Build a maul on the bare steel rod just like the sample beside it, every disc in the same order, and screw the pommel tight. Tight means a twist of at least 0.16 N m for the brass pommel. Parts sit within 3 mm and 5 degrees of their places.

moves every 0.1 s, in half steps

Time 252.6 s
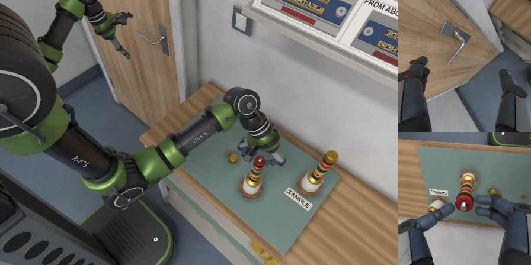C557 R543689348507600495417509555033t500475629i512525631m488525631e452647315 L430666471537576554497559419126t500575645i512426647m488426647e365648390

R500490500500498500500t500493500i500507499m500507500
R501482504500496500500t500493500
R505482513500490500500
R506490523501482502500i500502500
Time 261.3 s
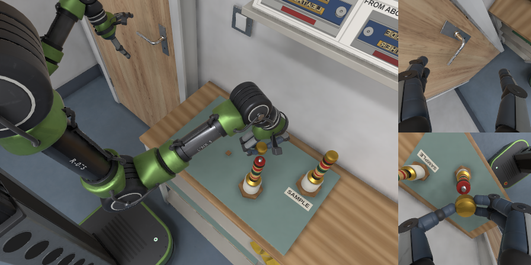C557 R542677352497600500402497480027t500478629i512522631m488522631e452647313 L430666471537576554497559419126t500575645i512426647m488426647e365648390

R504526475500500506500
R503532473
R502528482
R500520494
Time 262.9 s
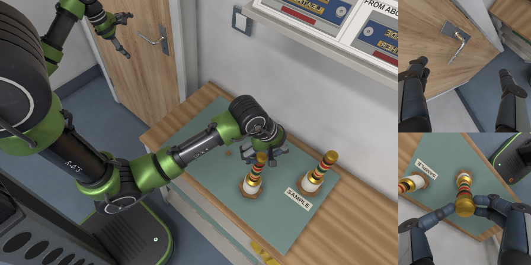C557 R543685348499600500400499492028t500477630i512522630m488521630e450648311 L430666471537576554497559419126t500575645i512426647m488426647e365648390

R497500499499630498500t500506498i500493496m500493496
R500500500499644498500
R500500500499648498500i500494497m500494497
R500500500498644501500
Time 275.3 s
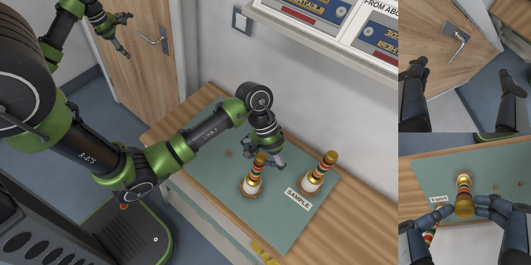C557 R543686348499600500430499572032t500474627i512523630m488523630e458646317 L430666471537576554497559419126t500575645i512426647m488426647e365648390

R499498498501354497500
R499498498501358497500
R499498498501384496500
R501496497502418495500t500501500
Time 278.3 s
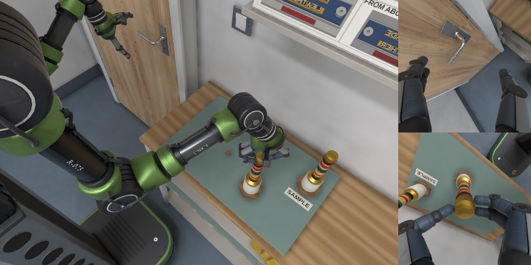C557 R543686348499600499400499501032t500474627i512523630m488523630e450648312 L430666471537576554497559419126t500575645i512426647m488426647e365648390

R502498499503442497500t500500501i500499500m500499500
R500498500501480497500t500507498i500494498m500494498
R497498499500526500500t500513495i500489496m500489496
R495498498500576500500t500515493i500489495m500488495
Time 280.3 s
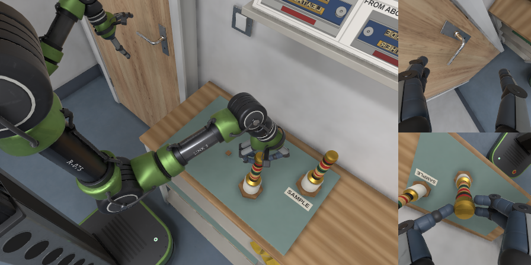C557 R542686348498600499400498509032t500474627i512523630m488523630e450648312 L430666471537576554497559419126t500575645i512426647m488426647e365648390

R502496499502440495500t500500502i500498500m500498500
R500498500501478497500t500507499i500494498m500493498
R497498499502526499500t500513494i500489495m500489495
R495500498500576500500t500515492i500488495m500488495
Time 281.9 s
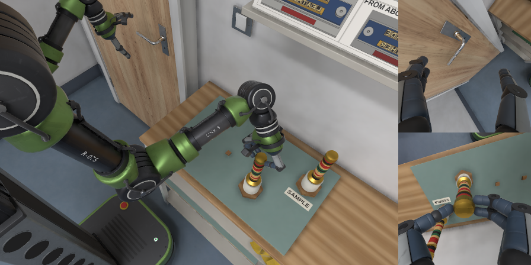C557 R543686348499600500431499572032t500473627i512522630m488522630e459646318 L430666471537576554497559419126t500575645i512426647m488426647e365648390

R497498497501354497500
R497498499501352497500t500501499
R499498498501370497500
R502496499502400495500
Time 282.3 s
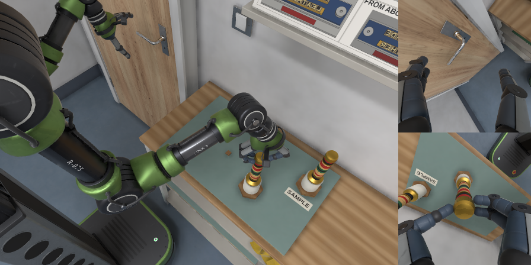C557 R543686348498600499400498501032t500474627i512522630m488522630e450648312 L430666471537576554497559419126t500575645i512426647m488426647e365648390

R502496499502436495500
hold
hold
Rt500501500
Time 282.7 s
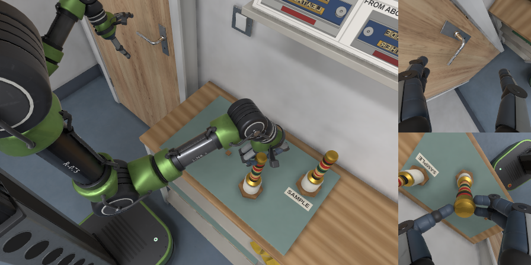C557 R543686348500600500402500481032t500474627i512522630m488522630e448648310 L430666471537576554497559419126t500575645i512426647m488426647e365648390

hold
R497498499500500500500
Rt500498502
R497500499500508500500t500504500i500496499m500496499
R497500499500522500500t500509497i500492497m500492497
R497500499501560502500t500511496i500491497m500491497
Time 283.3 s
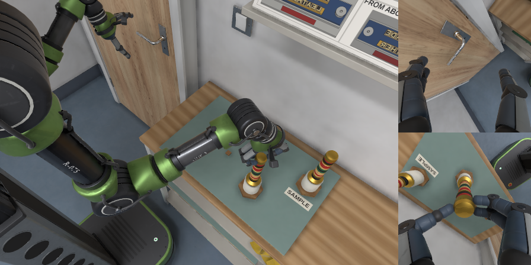C557 R543686348500600500401500484029t500475628i512521630m488521630e448648310 L430666471537576554497559419126t500575645i512426647m488426647e365648390

R497500499501598502500t500511496i500491497m500491497
R498498501500630500500
R500498500497642499500t500511495m500490496
R500500500497646499500t500513494i500489495m500489495
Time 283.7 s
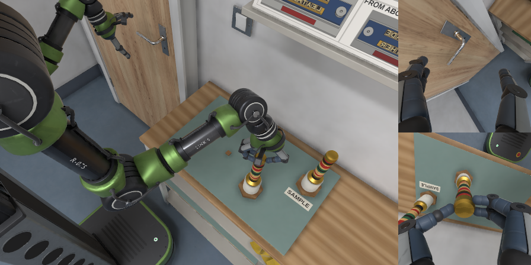C557 R543686348499600501411499545028t500476628i512521630m488521630e453647314 L430666471537576554497559419126t500575645i512426647m488426647e365648390

R500500500497642499500t500514493i500488495m500487494
R499498498497616499500t500515492i500487494
R499498498497584499500t500511495i500490496m500490496
R499498496497540499500t500504499i500497499m500496499
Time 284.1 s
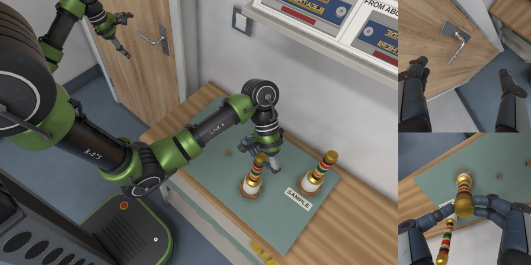C557 R543686348500600501456499590028t500476628i512520630m488521630e463645320 L430666471537576554497559419126t500575645i512426647m488426647e365648390

R497498499498500501500t500499500i500501500m500501500
R497500499500446500500t500498500i500502500m500502500
R497500499500402500500i500502500m500502500
R497500499500370500500
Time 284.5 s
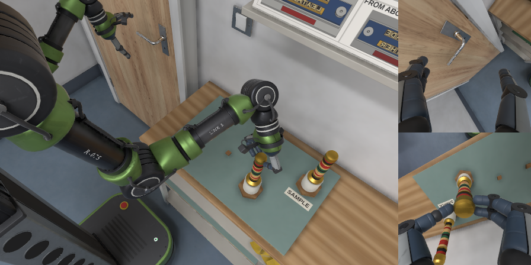C557 R543686348500600500453500588031t500474628i512522630m488522630e460646319 L430666471537576554497559419126t500575645i512426647m488426647e365648390

R497498499499358498500
R497498499501354497500
R499498498501358497500
R501496497501384497500t500500499
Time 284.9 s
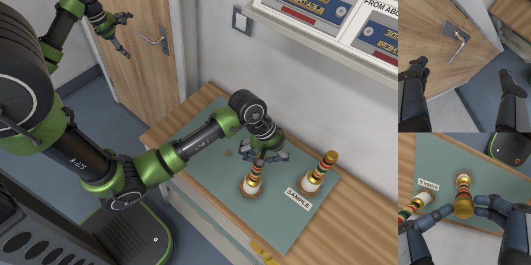C557 R542687348498600500404498528033t500473628i512523630m488523630e451648312 L430666471537576554497559419126t500575645i512426647m488426647e365648390

R502496499502418495500t500498501
R500496500503462497500t500503500i500497499m500497499
R497498499501500497500t500509497i500493497m500492497
R496500499500554500500t500516492i500488495m500488495
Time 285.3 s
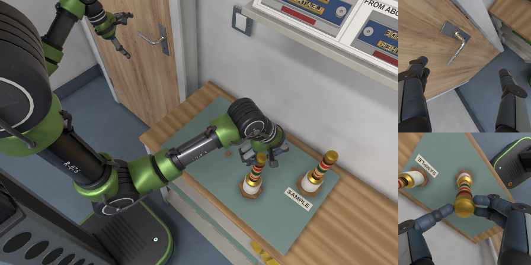C557 R543686348500600500401500485029t500475628i512521630m488521630e448648310 L430666471537576554497559419126t500575645i512426647m488426647e365648390

R497500499500598500500t500515492i500488495m500489495
R498498501500630500500t500515492i500488495m500488495
R500498500499642498500t500515493
R502498499499646498500
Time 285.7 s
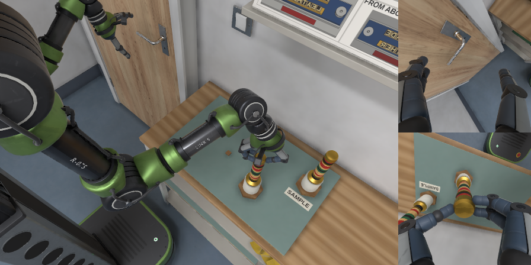C557 R542686348499600501411499545027t500476627i512520629m488520630e453647314 L430666471537576554497559419126t500575645i512426647m488426647e365648390

R501498497497642499500t500514493
R501498497497618499500
R499498498496584499500t500511495i500490496m500490496
R497498497497540499500t500504499i500497499m500497499
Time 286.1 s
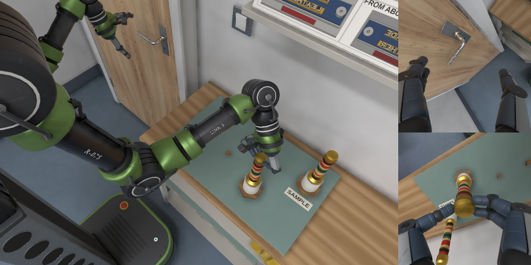C557 R543686348500600501461499592027t500476627i512520629m488520630e463645320 L430666471537576554497559419126t500575645i512426647m488426647e365648390

R497498497498500501500t500499500i500501500m500501500
R497498497500448500500t500498500i500502500m500502500
R497498499500402500500
R496498499500370500500
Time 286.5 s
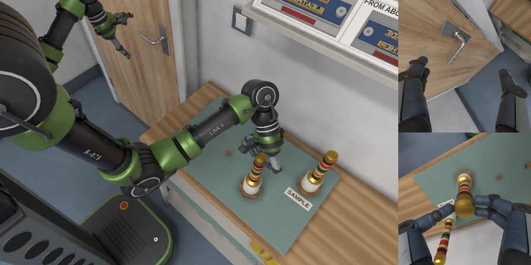C557 R543687348499600501446499584031t500474628i512522630m488522630e460645319 L430666471537576554497559419126t500575645i512426647m488426647e365648390

R497498499499358498500t500500499
R497498499501354497500
R499498498501358497500
R502498499502384495500
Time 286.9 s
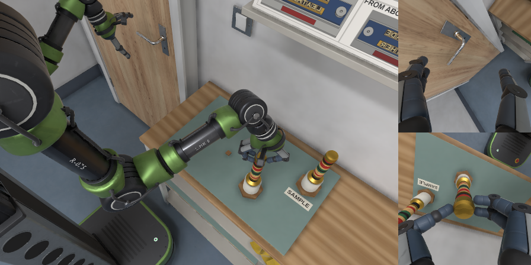C557 R542687348498600500402498518032t500473627i512522630m488522630e451648312 L430666471537576554497559419126t500575645i512426647m488426647e365648390

R502496499502418495500t500498502i500501501m500501501
R500498500501462497500t500504500i500496499m500496499
R497498499501500497500t500511496i500491497m500491497
R497500499500552500500t500517492i500487495m500487495
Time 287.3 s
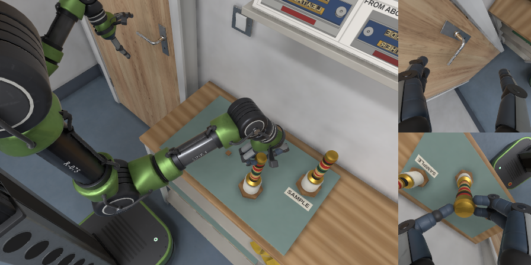C557 R543686348500600500401500484030t500474628i512521630m488521630e448648310 L430666471537576554497559419126t500575645i512426647m488426647e365648390

R497500499500598500500
R498498501500630500500i500488495m500487495
R500498500499644498500t500515493
R500498500499646498500
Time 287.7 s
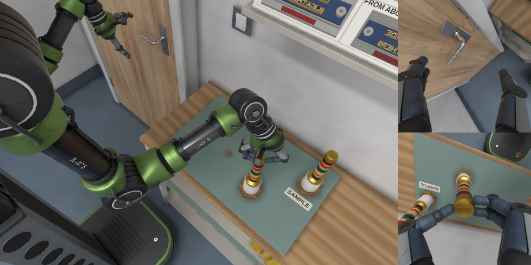C557 R542686348499600501411499545027t500476627i512520630m488520630e453647314 L430666471537576554497559419126t500575645i512426647m488426647e365648390

R501498497497642499500
R499498498497616499500
R499498496496582499500t500511495i500490496m500490496
R499498496497540499500t500504499i500496499m500496499
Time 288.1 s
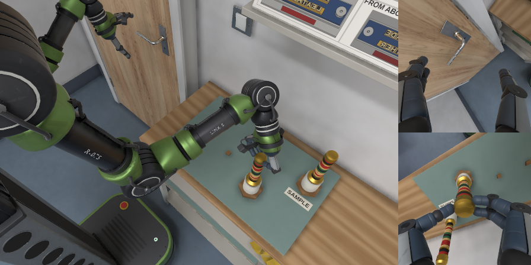C557 R543686348500600501456499590027t500476627i512521630m488520630e462645320 L430666471537576554497559419126t500575645i512426647m488426647e365648390

R497498499498500501500t500499500i500501500m500501500
R497500499500448500500t500498500i500502500m500502500
R496500499500402500500
R497500499500370500500
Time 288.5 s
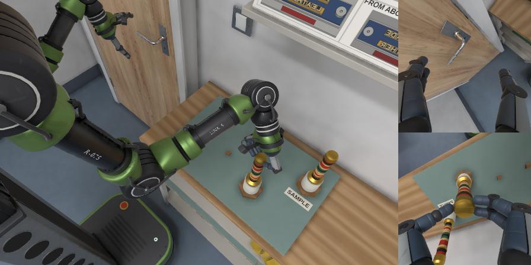C557 R543687348499600501453499588031t500474628i512522630m488522630e460646319 L430666471537576554497559419126t500575645i512426647m488426647e365648390

R497498499499358498500t500500499i500501500
R499498498501354497500
R499498498501358497500
R501496497502384495500
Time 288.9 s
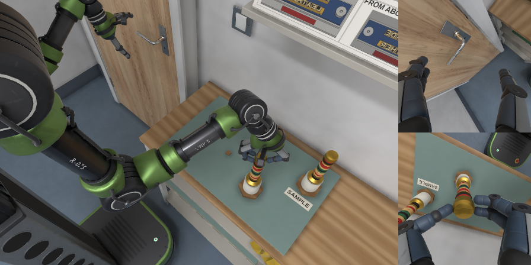C557 R542687348498600500402498518033t500473627i512523630m488522630e451648312 L430666471537576554497559419126t500575645i512426647m488426647e365648390

R502496499502418495500
R500496500501454497500
hold
Rt500501500i500502500m500502500
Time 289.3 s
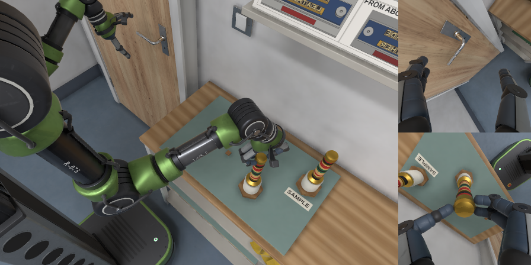C557 R543686348500600500402500481032t500473627i512523630m488522630e448648310 L430666471537576554497559419126t500575645i512426647m488426647e365648390

Rt500501501m500503500
Rt500500502i500502500m500503500
hold
R497500497502504499500t500503501i500496500m500496500
R497500499502512499500t500504501
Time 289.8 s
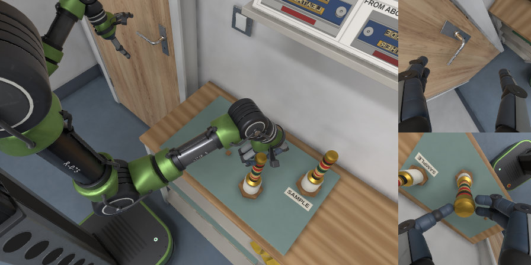C557 R543686348500600500402500481034t500474629i512525630m488525630e448648310 L430666471537576554497559419126t500575645i512426647m488426647e365648390

R497500499500540500500t500500501i500501500m500501500
R497500499500580500500t500503498i500499499m500499499
R497500499498616501500t500510494i500495497m500494497
R497498499500638500500t500516490i500489495m500489495
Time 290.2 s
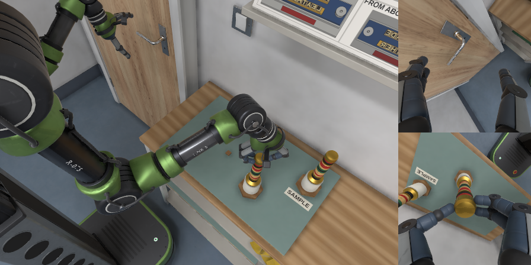C557 R543687348499600500401499516029t500477628i512522629m488522630e450648312 L430666471537576554497559419126t500575645i512426647m488426647e365648390

R500496500497644499500t500514492i500489496
R500496500497648499500t500515492i500488495m500488495
R502494499497630499500t500514493
R500494500497602499500
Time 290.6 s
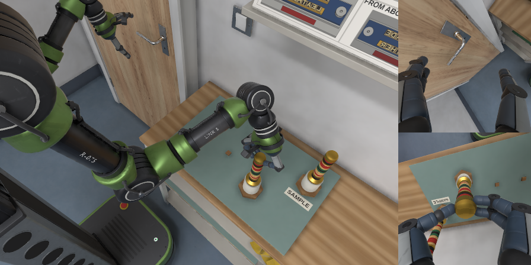C557 R543687348499600501444499583027t500478627i512522629m488522629e460646318 L430666471537576554497559419126t500575645i512426647m488426647e365648390

R499494498497560499500t500507497i500493498m500493498
R497496499497522499500t500500499i500499500m500499500
R497496499498474501500t500499500i500501500m500501500
R496496499500424500500t500499500i500502500m500502500
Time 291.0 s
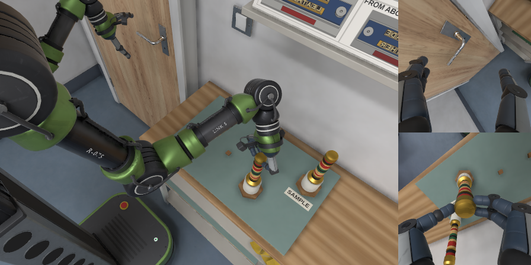C557 R543687348500600500463500593029t500476628i512522630m488522630e463645320 L430666471537576554497559419126t500575645i512426647m488426647e365648390

R496498499500384500500
R497498499500362500500t500500499
R497498499499354498500
R499498498501354497500
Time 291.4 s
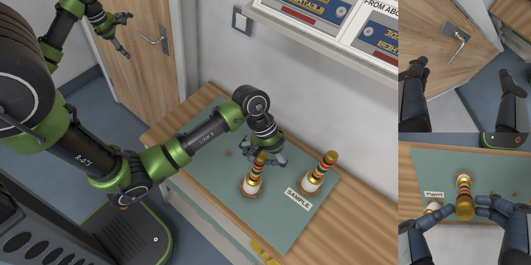C557 R543687348498600500412498547032t500475628i512524630m488524630e454647315 L430666471537576554497559419126t500575645i512426647m488426647e365648390

R499498498501370496500t500501499
R502498499502400495500
R500498500501440497500t500501501i500499500m500499500
R499498498501480497500t500507498i500494498m500494498
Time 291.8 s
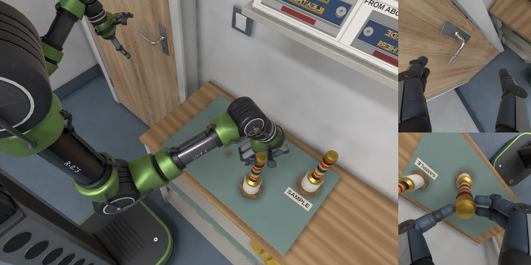C557 R543687348500600500401500486032t500475627i512524630m488524630e449648311 L430666471537576554497559419126t500575645i512426647m488426647e365648390

R497498499500526500500t500513494i500489496m500489496
R495500498500576500500t500515492i500489496m500488495
R496498499500616500500t500515492i500488495m500488495
R498498501500638500500
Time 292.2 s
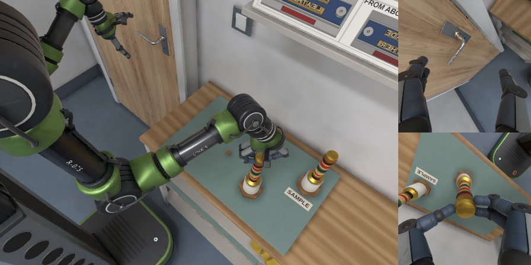C557 R542687348499600500401499516027t500478627i512522629m488522629e450648312 L430666471537576554497559419126t500575645i512426647m488426647e365648390

R500498500499646498500t500514493
R502498499497648499500m500487495
R501498497497632499500
R499498498497602499500
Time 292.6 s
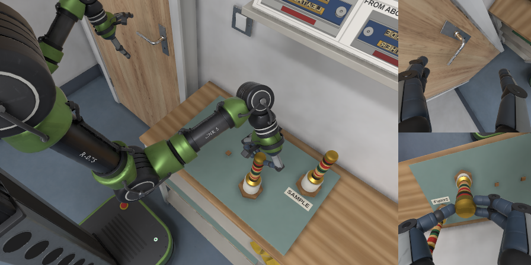C557 R543687348499600501444499583027t500478627i512522629m488522630e460646318 L430666471537576554497559419126t500575645i512426647m488426647e365648390

R499498498497562499500t500507497i500493498m500493498
R499498496497522499500t500501500i500499500m500499500
R497498499498474501500t500499500i500501500m500501500
R497498499498422501500t500499500i500502500m500502500
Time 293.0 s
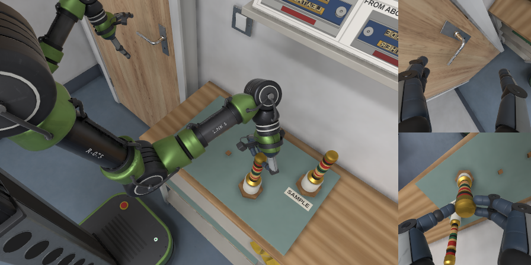C557 R543687348500600501463499593029t500476628i512522630m488522630e463645320 L430666471537576554497559419126t500575645i512426647m488426647e365648390

R496500501498384501500t500499499
R497498499499362498500
R497498499501356497500
R497498499501354497500
